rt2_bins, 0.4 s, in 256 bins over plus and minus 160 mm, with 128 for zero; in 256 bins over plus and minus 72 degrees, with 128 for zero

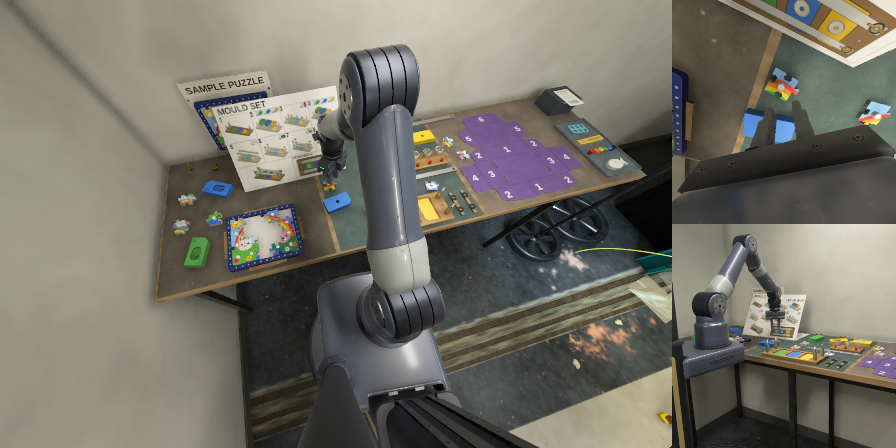R 561 76 73, 0 0 -100, 74 -67 0, 26. Base. Camera 25 144 732, 46 -7 -89, -15 -99 0

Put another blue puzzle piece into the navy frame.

0 150 59 126 128 128 128 196 128 128 128
